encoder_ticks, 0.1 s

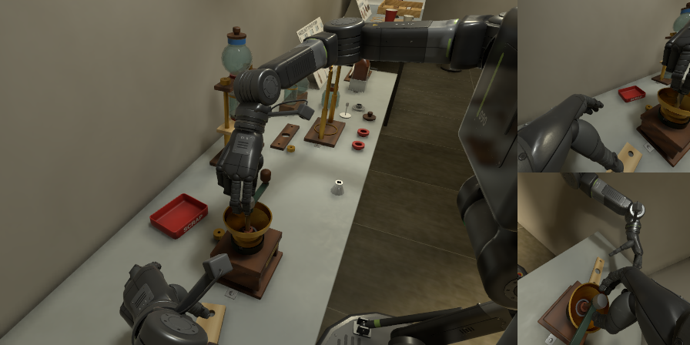R joints 83 20 -93 85 100 -51 -30, 458 49 209, 0 -1 -100, 2 100 -1, 39, tips 15 20 124, 23 74 125, 7 74 126, -10 40 66, -21 40 58. L joints 25 39 -13 83 84 -62 -14, 518 253 162, -5 -56 -83, -92 34 -17, 96, tips 15 12 123, 21 -106 124, 4 -106 125, -13 -107 122, -28 -104 102. Torso joints 328. Base. Camera 311 547 650, 20 -79 -58, -97 -26 2
2989,2280,993,3019,3184,1468,1703,39,15,20,124,23,74,125,7,74,126,-10,40,66,-21,40,58,2327,2487,1906,2995,3002,1340,1894,96,15,12,123,21,-106,124,4,-106,125,-13,-107,122,-28,-104,102,328,0,0,2048

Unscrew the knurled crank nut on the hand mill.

3038,2303,913,3113,3006,1567,2068,39,15,20,124,23,74,125,7,74,126,-10,40,66,-21,39,59,2327,2486,1905,2992,3002,1341,1892,96,15,12,123,21,-106,124,4,-106,125,-13,-107,122,-28,-104,102,329,0,0,2048
